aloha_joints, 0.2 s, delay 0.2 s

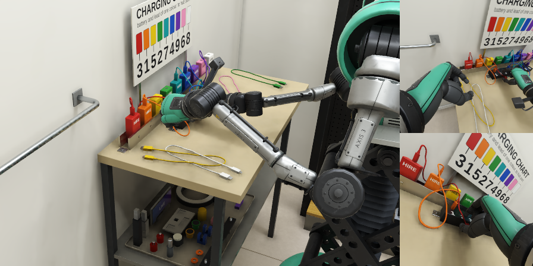R joints 19 13 -48 89 -52 -58 85, 561 -57 40, 62 -7 -78, 76 -20 62, 10, tips 15 29 124, 15 64 126, 6 44 74, -10 40 66, -21 39 60. L joints 2 35 3 118 60 -62 28, 476 199 167, 7 -65 -76, -100 -4 -6, 12, tips 15 -27 124, 16 -66 126, 6 -44 74, -10 -40 66, -21 -39 59. Torso joints 309. Base. Camera 17 1188 744, 33 -80 -50, -91 -40 4
[0.041, 0.619, 0.057, 2.057, 1.047, -1.077, 0.496, 0.13, 0.015, -0.027, 0.124, 0.016, -0.066, 0.126, 0.006, -0.044, 0.074, -0.010, -0.040, 0.066, -0.021, -0.039, 0.059, 0.333, 0.229, -0.840, 1.551, -0.914, -1.013, 1.482, 0.10, 0.015, 0.029, 0.124, 0.015, 0.064, 0.126, 0.006, 0.044, 0.074, -0.010, 0.040, 0.066, -0.021, 0.039, 0.060, 0.309, 0.000, 0.000, 0.000]

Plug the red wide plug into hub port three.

[0.041, 0.619, 0.057, 2.056, 1.047, -1.077, 0.496, 0.13, 0.015, -0.027, 0.124, 0.015, -0.066, 0.126, 0.006, -0.044, 0.074, -0.010, -0.040, 0.065, -0.021, -0.039, 0.060, 0.333, 0.229, -0.839, 1.551, -0.913, -1.013, 1.481, 0.02, 0.015, 0.033, 0.124, 0.016, 0.057, 0.126, 0.006, 0.043, 0.075, -0.010, 0.040, 0.066, -0.021, 0.039, 0.060, 0.309, 0.000, 0.000, 0.000]
